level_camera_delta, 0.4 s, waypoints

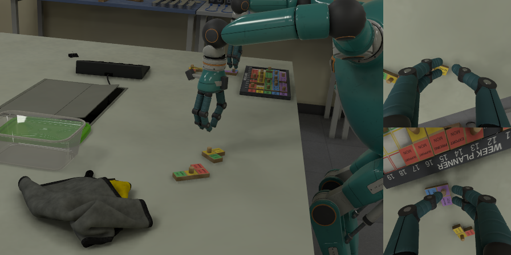R 207 491 2022, 1 100 -1, -40 0 -92, 16, tips 0 -17 146, 12 16 147, -12 16 147. L 78 466 1253, 1 100 0, 64 -1 77, 16, tips 0 17 145, 12 -16 147, -12 -16 146. Base. Camera 539, 2 36 93, 100 -7 0

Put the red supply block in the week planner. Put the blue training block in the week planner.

R500500500500500500499t500500500i500499500m500499500 L459510344500497500499t500500500i500500500m500500500 B500500500
